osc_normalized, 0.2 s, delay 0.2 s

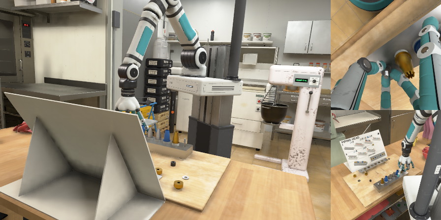R 485 129 70, 0 0 -100, 82 57 0, 13, tips 0 -13 146, 96 -31 143, 9 12 146, -9 12 146, -89 -29 145. Base. Camera 830 1071 361, -48 -85 -19, -87 48 6

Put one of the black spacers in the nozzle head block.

[0.006, -0.002, -0.006, 0.000, 0.000, 0.000, 0.99, 0.000, 0.000, 0.000, 0.000, 0.000, 0.000, 0.000, 0.000, 0.000, 0.000, 0.000, 0.000, 0.000, 0.000, 0.000, 0.000, 0.000, 0.000]
